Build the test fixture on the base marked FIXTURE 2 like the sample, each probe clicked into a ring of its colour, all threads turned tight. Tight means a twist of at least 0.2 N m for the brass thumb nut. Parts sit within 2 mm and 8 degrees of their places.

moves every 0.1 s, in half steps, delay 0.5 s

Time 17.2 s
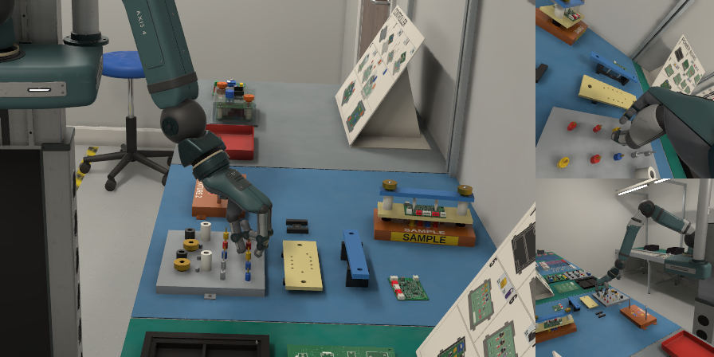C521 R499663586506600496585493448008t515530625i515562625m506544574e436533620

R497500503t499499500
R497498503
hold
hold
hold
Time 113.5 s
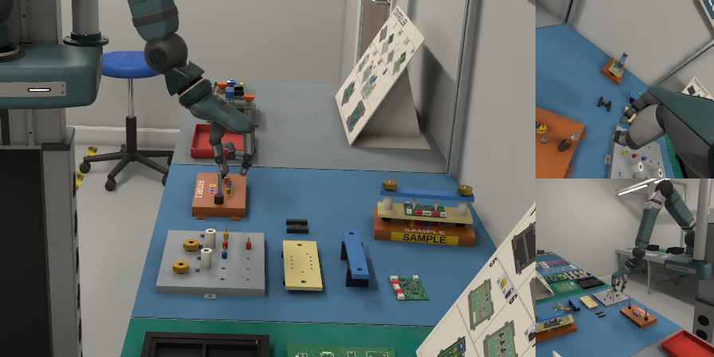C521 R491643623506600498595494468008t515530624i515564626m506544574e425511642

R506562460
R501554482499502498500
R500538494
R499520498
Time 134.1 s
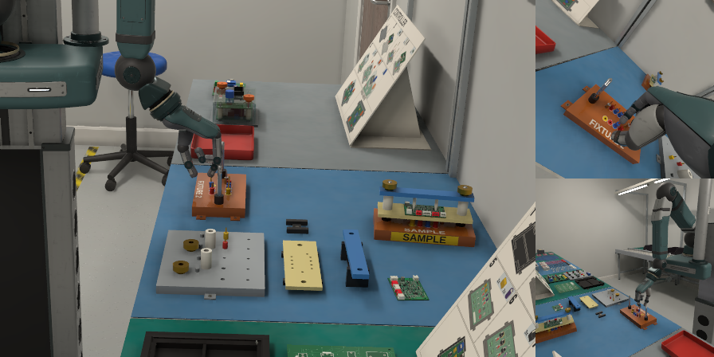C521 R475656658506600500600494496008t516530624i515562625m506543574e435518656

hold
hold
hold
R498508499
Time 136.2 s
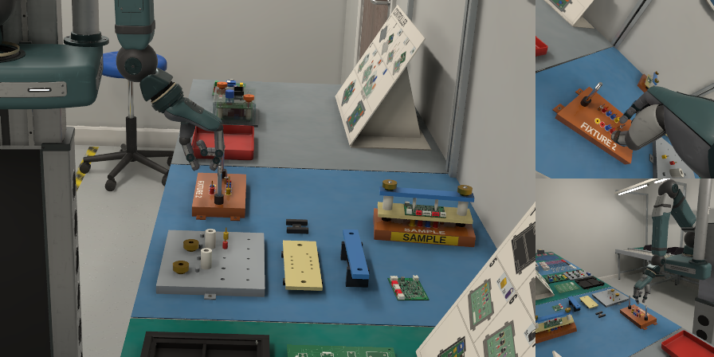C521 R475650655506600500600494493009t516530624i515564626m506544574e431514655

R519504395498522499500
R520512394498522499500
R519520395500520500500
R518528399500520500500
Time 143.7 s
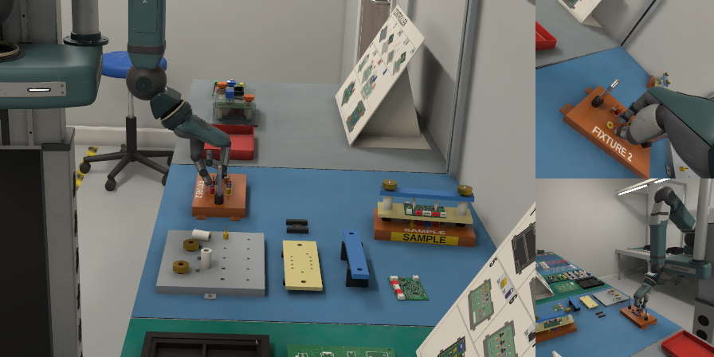C521 R479661660506600500600494498000t515539624i518556626m506545562e440523657

R492478500t500494500i498505499m500498507
R485474502t500497500i498502500m500499508
R481480501m500500505
R483488502m500500505
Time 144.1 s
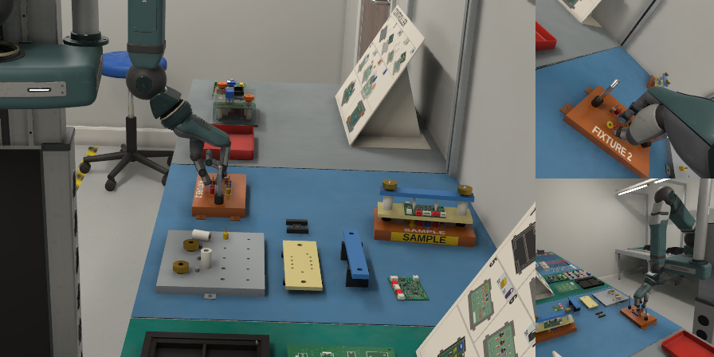C521 R479661660506600500600494498000t515537624i518559627m506545562e440523657

R489494501m500500502
Rm500500502
hold
Rm500500501
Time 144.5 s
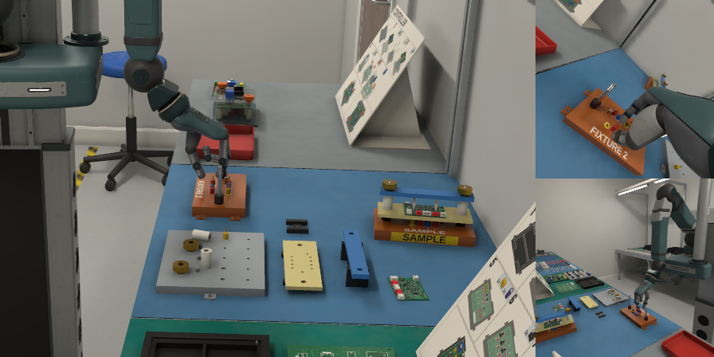C521 R477657660506600500600494498008t515530624i516564625m506543569e436519657

hold
R500504500
R502506501
R502506501
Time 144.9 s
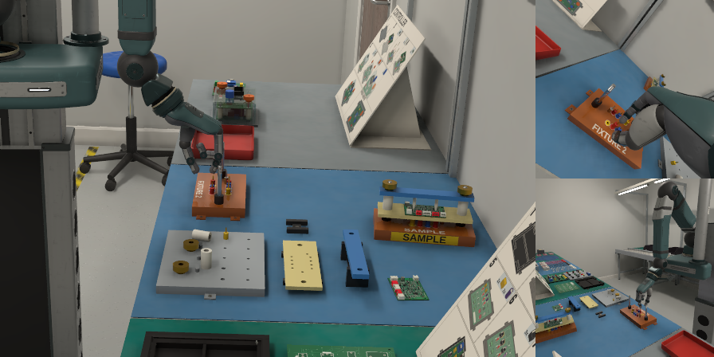C521 R475655660506600500600494498008t515530624i516564626m506543574e434517657

R500506500
R498504499
R497504497
hold
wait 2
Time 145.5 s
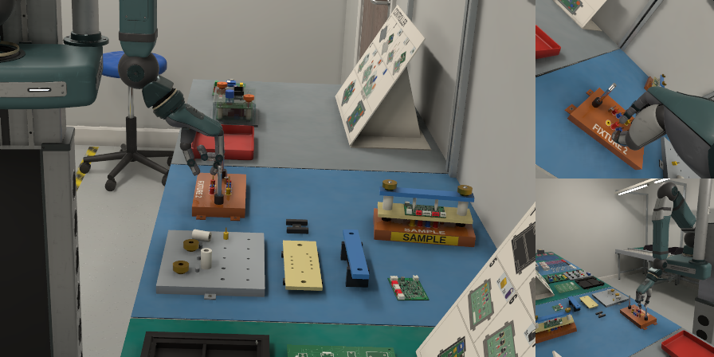C521 R475656661506600500600494498008t515530624i516564626m507543574e435518657

R498508499
R498512499i499500499
R498516499i499501500
R500518500
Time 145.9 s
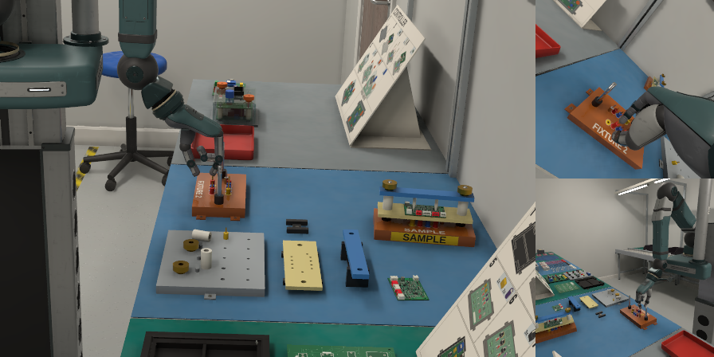C521 R475657660507600500600493498008t515530624i516563626m507543574e436518657

Ri499504501
hold
Ri499502501
R496502499
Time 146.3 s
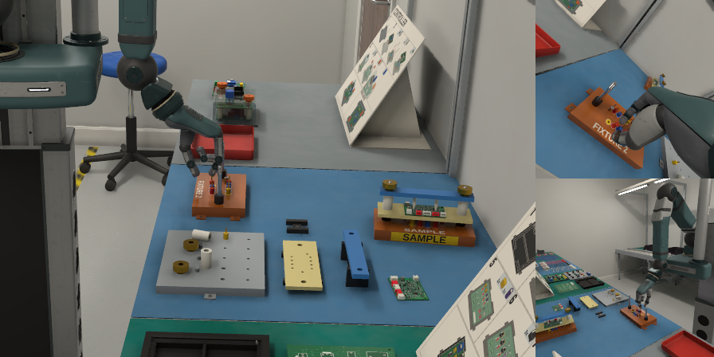C521 R475657660507600500600493498006t515530624i516561624m507543574e436519657

Ri499499500
Ri500498500
R502500501i500497499
R504498501
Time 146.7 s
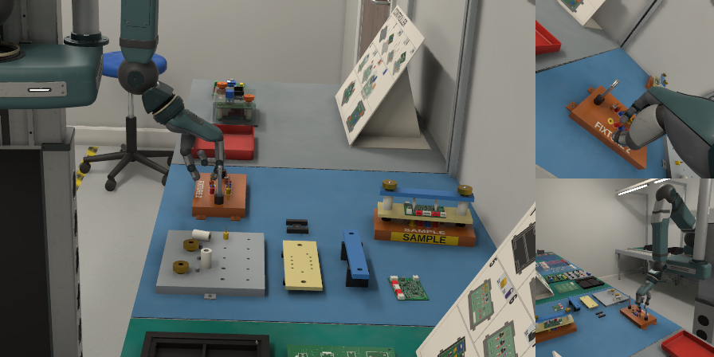C521 R475659660506600500600494498008t515530624i515565625m507543574e438520657

R502496501i500497499
R502492501
R500486500i500498500
R498482499i500498500
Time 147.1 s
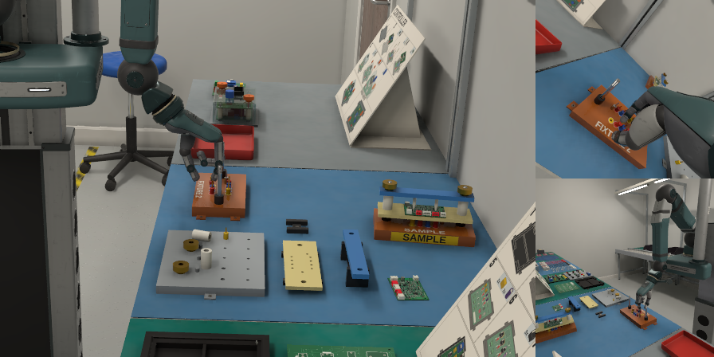C521 R475659660506600500600494498009t515530624i515566626m507543574e438520657

R495486497i500499500
R493494496i500501500
R495498497i500501500
hold
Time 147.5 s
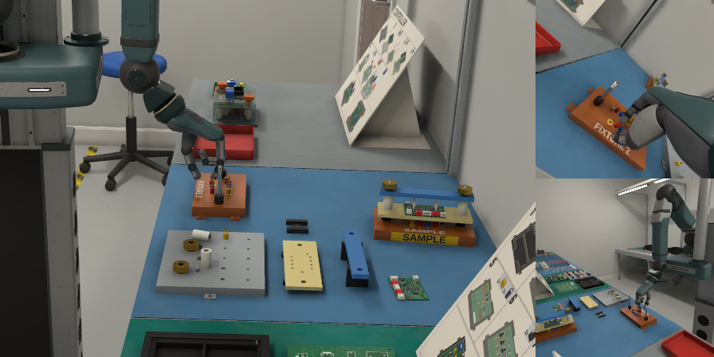C521 R476658660506600500600494498008t515530624i515564625m507543574e437519657

hold
hold
R498502499
R498506499
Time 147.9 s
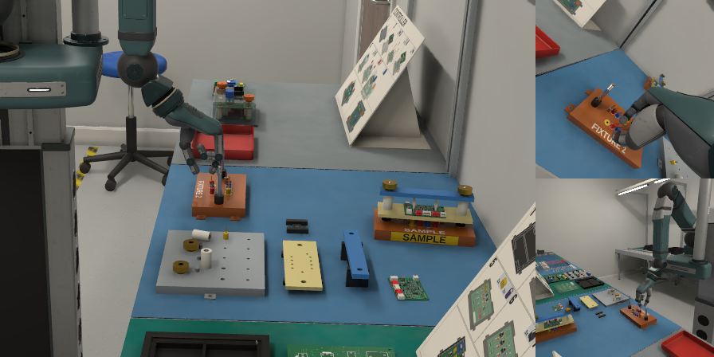C521 R475655660506600500600494498008t515530624i515563625m507543574e434517657

R498506499500502500500
R500506500
R500504500500500500500
R501502502
R503502505
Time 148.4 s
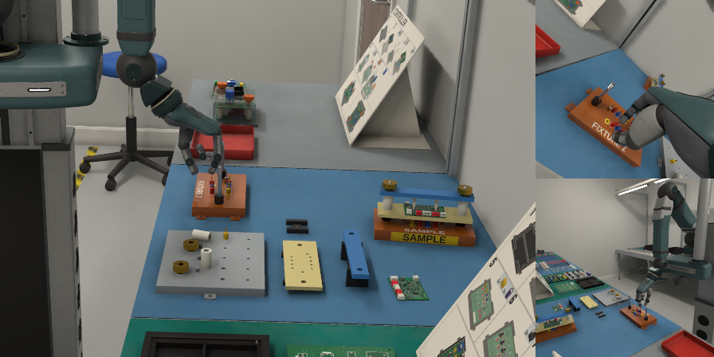C521 R474656660506600500600494498008t515530624i515563625m507543574e435517657

hold
R501502502
R502502501500500500500
R500502500i499502500
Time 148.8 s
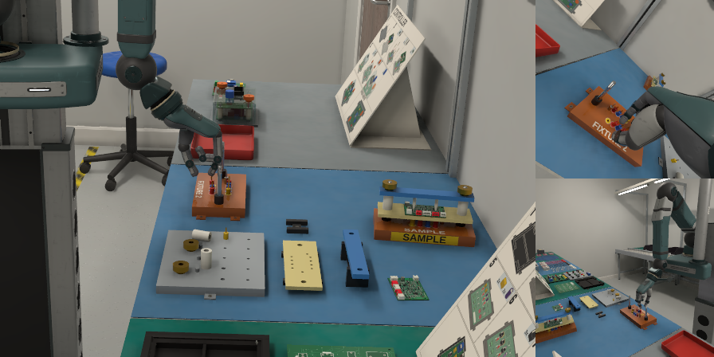C521 R475657660506600500600494497007t515530624i515563625m507543574e435518657

Ri499502501
R498504499
R500508500
R500512500
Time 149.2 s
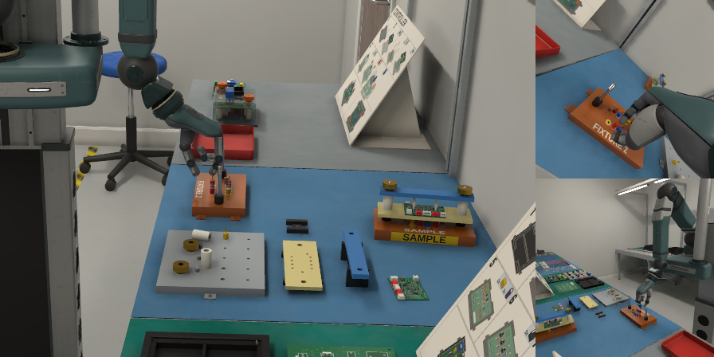C521 R475657660506600500600494498007t515530624i515562625m507543574e436518657

R498518499
R498522499
Ri500501500
hold
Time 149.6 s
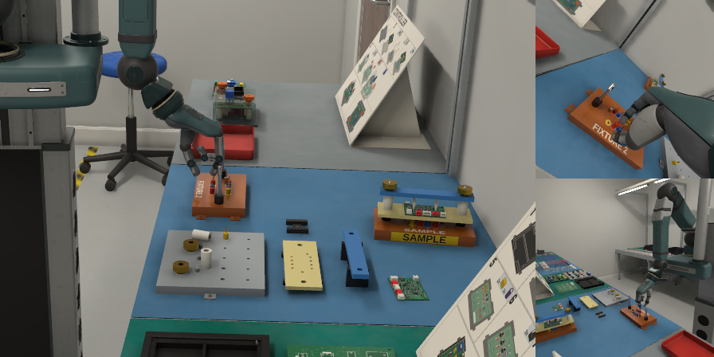C521 R475657660507600500600493498008t515530624i515564626m507543574e436518657

hold
Ri499503501
Ri499504501
R496502499
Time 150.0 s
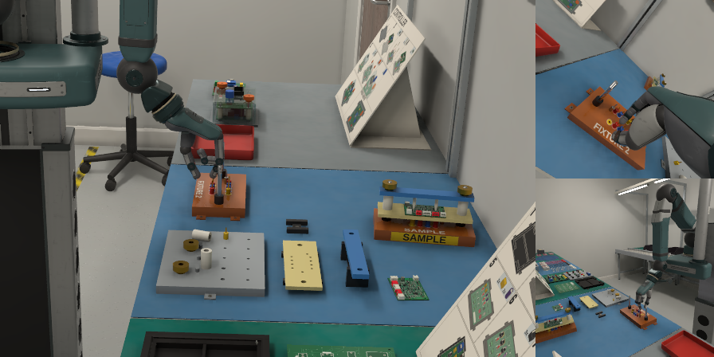C521 R476658660508600500600492498007t515530624i515562625m507543574e437520657

R496490499
R502468494499502502500i499503501
R504444485502506501500i500500501
R509436459504516499500i500498500
R517440430507528498500
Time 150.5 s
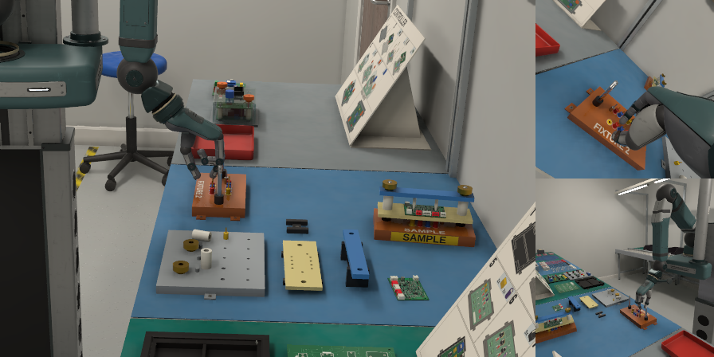C521 R476658660508600500600492498007t515530624i515562625m507543574e437520657

R520456410509534498500
R522474402509536498500
R521490398509536498500
R522502394509536496500
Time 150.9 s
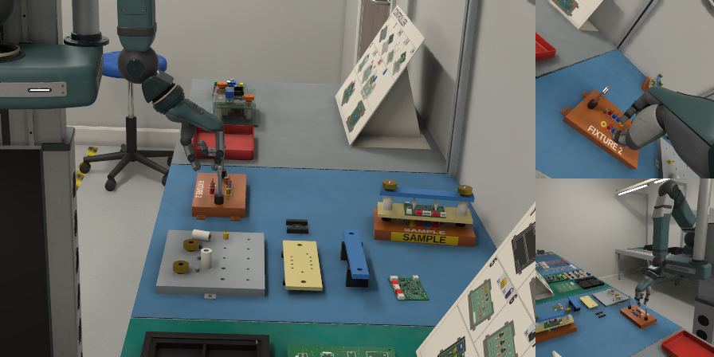C521 R476651659506600501600494496009t515530624i515566626m507543574e431513656

R520512392509536496500
R521522390507536496500
R520538392508534494500
R518552401508530494500
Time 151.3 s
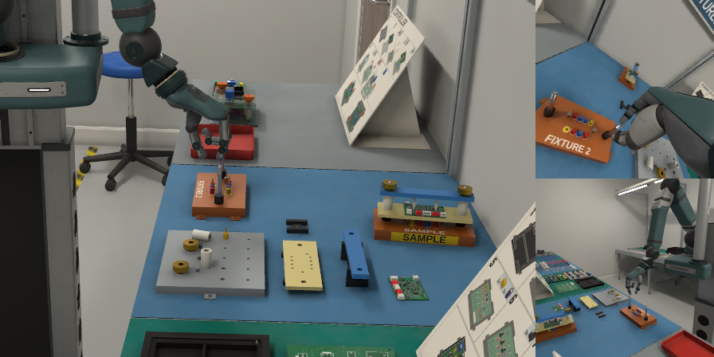C521 R480642642509599505596493472008t515530624i515564626m507543574e422507649

R510568430503520497500
R504578462501510498500
R500566485
R497548495
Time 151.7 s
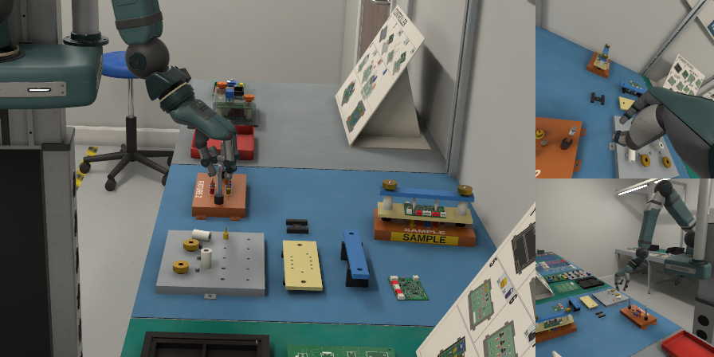C521 R485645617514598510583494444008t515530624i515563626m507543574e426513635

R497524497
hold
R498502499
hold
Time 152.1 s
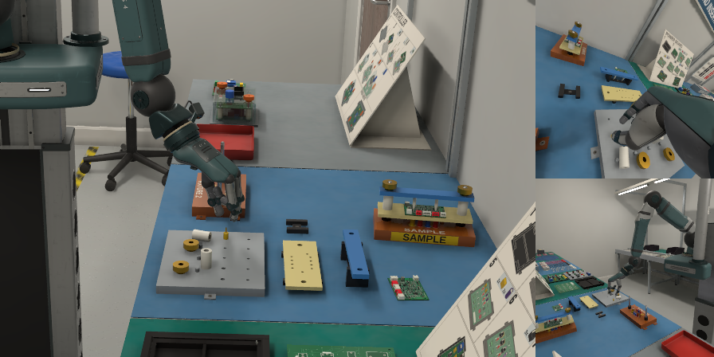C521 R488657606517598511575494434008t515530624i515563626m507543574e433524627

R500500500t500504500i501493499
hold
Rt500504500i501494500
Rt500504500i500496500
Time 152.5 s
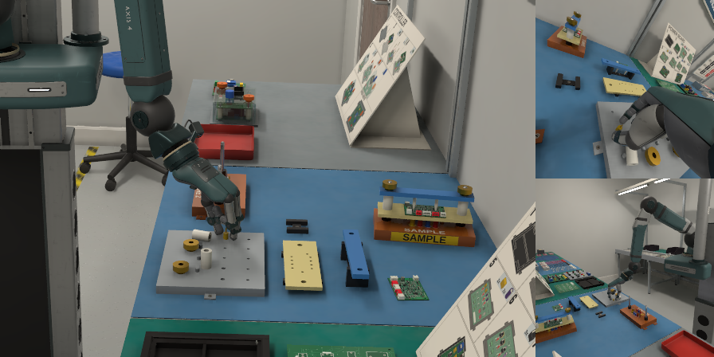C521 R488664605518598511575494434008t515530624i515563626m507543574e436529625

Ri500496500
Rt500499500i500499500
Rt501504499i501495498
Rt501508497i502491496m500500497
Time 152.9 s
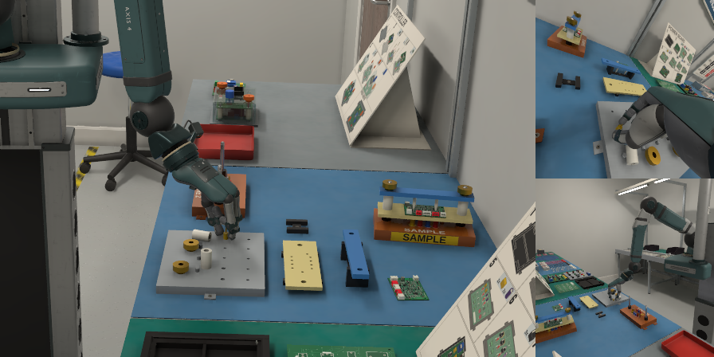C521 R488664605518598511575494434002t515533624i516558625m507543574e436529625

R500498500t501512496i502489496
R500484500m500500497
R499468502m500500497
R496452515500498500500m500500497
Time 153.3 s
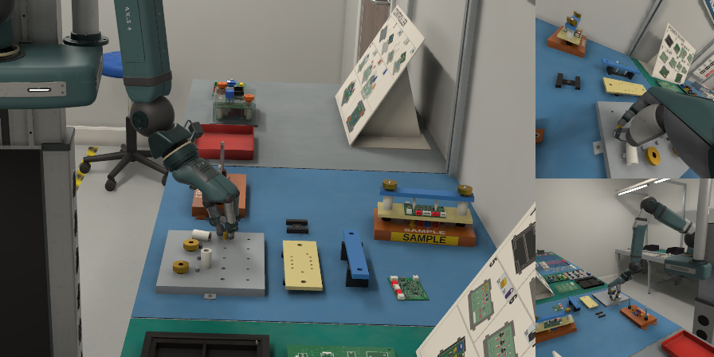C521 R488664605518598511575494434000t515535624i516556626m507543574e436529625

R494440531500494500500m500500497
R492436554500490500500m500500497
R491438574500486500500
R487446588500482500500m500500497
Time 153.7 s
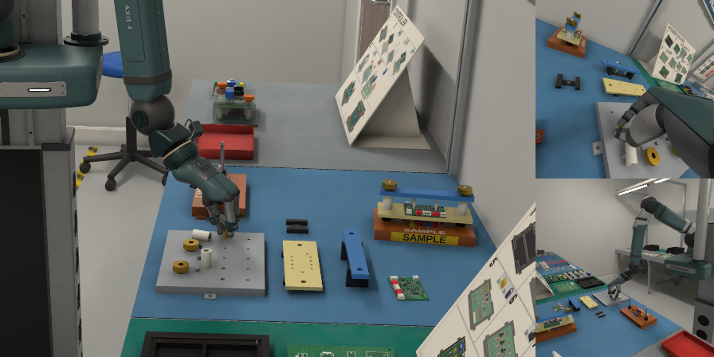C521 R488661605518598511575494434000t515536624i516555625m507543571e434526626

R487456594500480500500
R486466600502478501500
R487474604501476502500m500501498
R486486606500474500500
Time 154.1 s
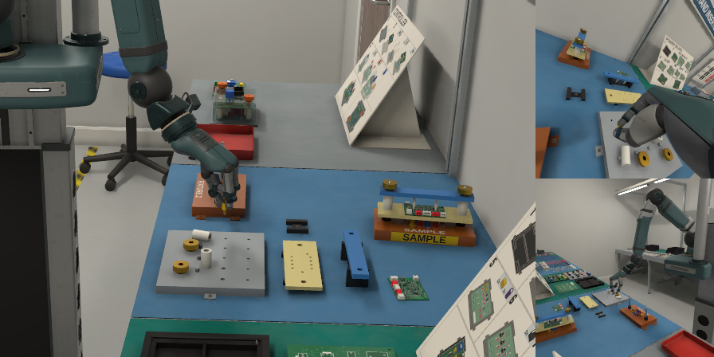C521 R486648613518598512578493438000t515536624i516555625m507544567e427514635

R486500606500474500500
R489522603502476501500
R489544594502478501500
R491568572502482501500
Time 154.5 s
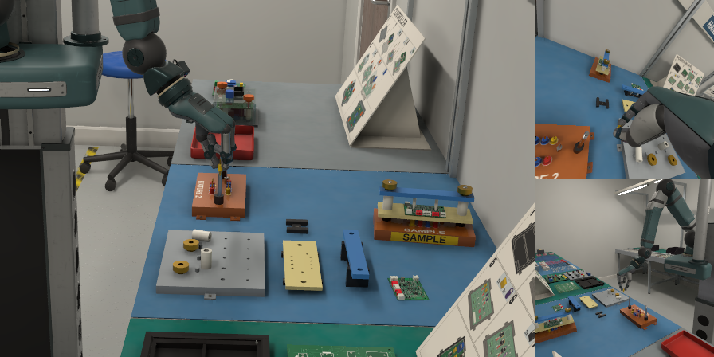C521 R483640631516598514586493449000t515536624i516555625m507544565e422508643

R495582548500488500500
R497572526
R499548512
R497524505
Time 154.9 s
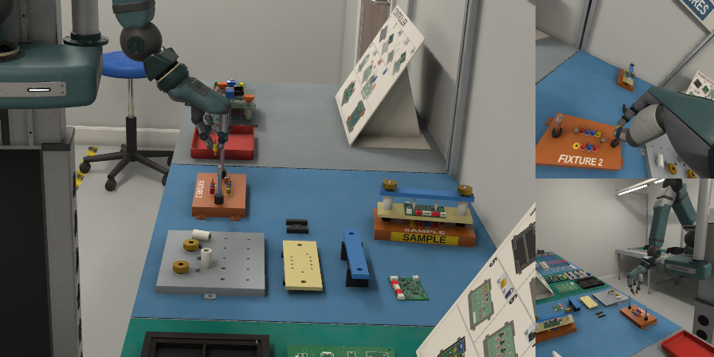C521 R480640652513598516594493466000t515536624i516555625m507545563e422506653

R498508501500500500500
hold
hold
R502500501
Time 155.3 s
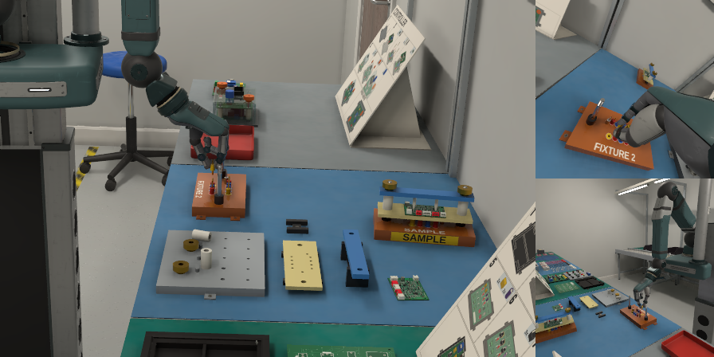C521 R479655663511598517597494475000t515536624i516555625m507545563e436518657

R502502501
R500506500
R500510500
R500510500
R500508500
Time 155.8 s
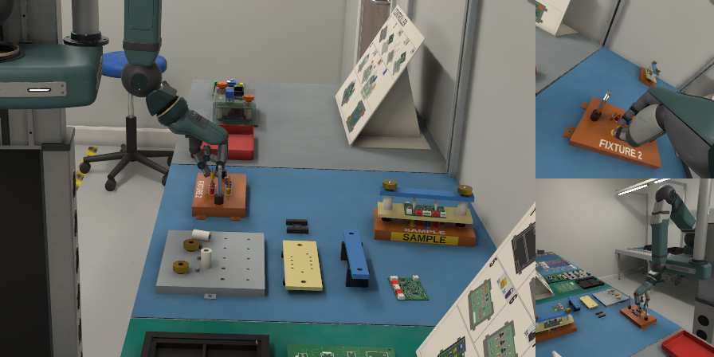C521 R479658663511598518597494475000t515536624i516555625m507545563e439521658

hold
hold
hold
R498504499t502514495i502486494
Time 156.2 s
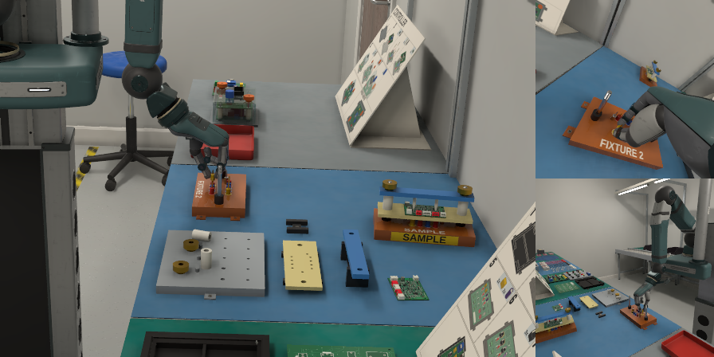C521 R479660664511598518597494475000t515536624i516555625m507545563e440523658

R498506499t503515495i503485494
R498506499i503484494
R498508499
hold
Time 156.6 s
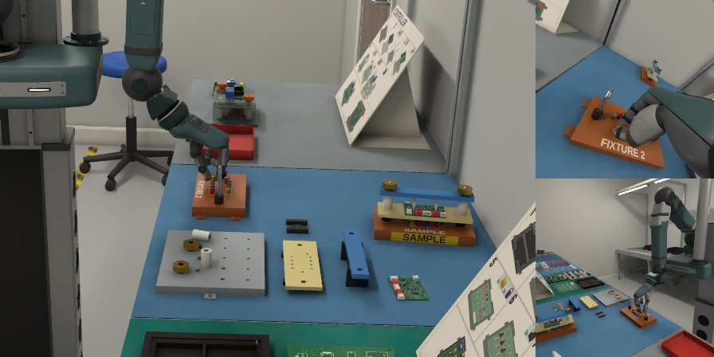C521 R479661664511598518597494475000t515536624i516555625m507545563e440524658

hold
hold
R498502499t501508498i501492497
R498500499t500501500i501500500
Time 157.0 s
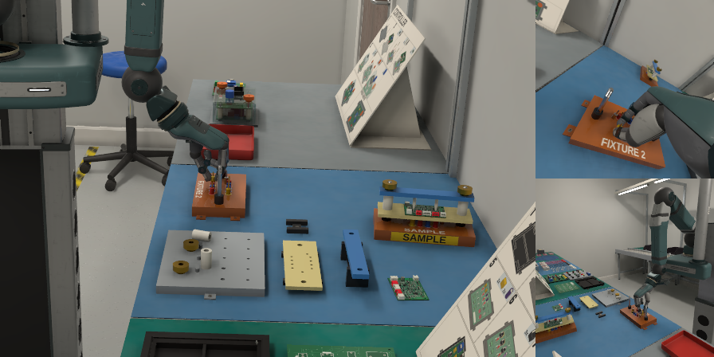C521 R479661663511598518597494475000t516536624i518554625m507545563e441524658

Rt500498500i500502500
R498500499t500496500i499504500
R498494499t500494500i499507500m500499503
R498486499t499494500i498508499m500499505
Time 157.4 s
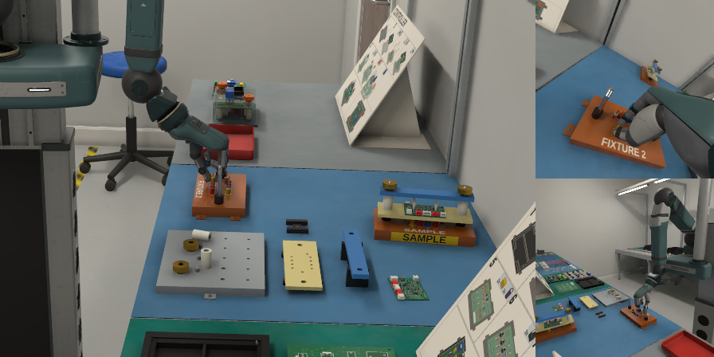C521 R479661663511598518597493475000t516536624i517554625m507545563e441524658

R496480501494492500500t499498500i498505500
R491478502485482500500m500500507
R489482503483478502500
R486486505482478504500i500499500m499500505
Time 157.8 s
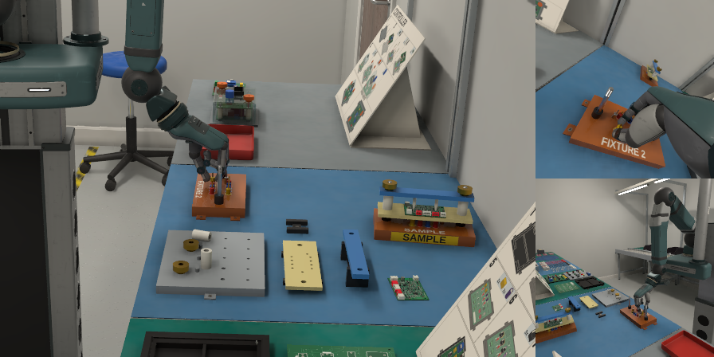C521 R479661663511598518597494475004t516532624i517559626m507544564e440524658

R488492505482478504500
R489496503483478502500
R493498502m500500501
R498498501498496499500
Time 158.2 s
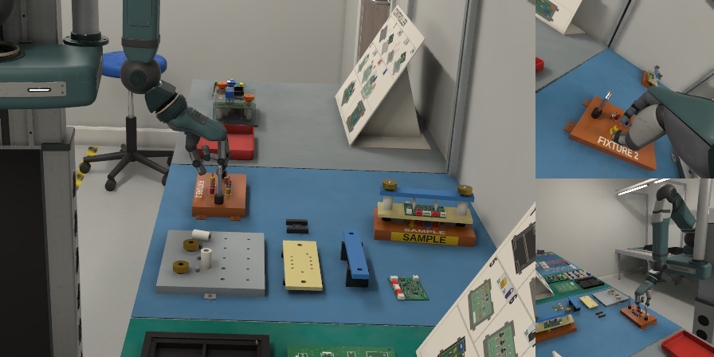C521 R477657663509599510599493486009t515530624i515564626m507543571e437519658

hold
hold
R499502502
R497506503499498502500
